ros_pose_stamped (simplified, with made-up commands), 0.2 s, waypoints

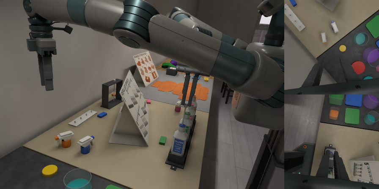R 316 163 278, -1 34 -94, 100 0 -1, 13. L 791 381 319, 0 0 -100, -87 50 0, 49. Base. Camera 252 879 563, 31 -88 -36, -93 -36 9
right_pose: {position: {x: 0.3161, y: 0.1626, z: 0.2778}, orientation: {x: -0.696, y: -0.697, z: -0.121, w: 0.125}}
right_gripper: {position: 0.0133}
left_pose: {position: {x: 0.7907, y: 0.3809, z: 0.3187}, orientation: {x: 0.501, y: -0.866, z: 0.002, w: 0.001}}
left_gripper: {position: 0.0485}
base: {forward: 0.0000, left: 0.0000, turn_left: 0.000}

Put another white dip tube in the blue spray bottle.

right_pose: {position: {x: 0.3149, y: 0.1619, z: 0.2134}, orientation: {x: -0.696, y: -0.697, z: -0.121, w: 0.125}}
right_gripper: {position: 0.0123}
left_pose: {position: {x: 0.7905, y: 0.3808, z: 0.3188}, orientation: {x: 0.501, y: -0.866, z: 0.002, w: 0.001}}
base: {forward: -0.0001, left: 0.0000, turn_left: 0.000}
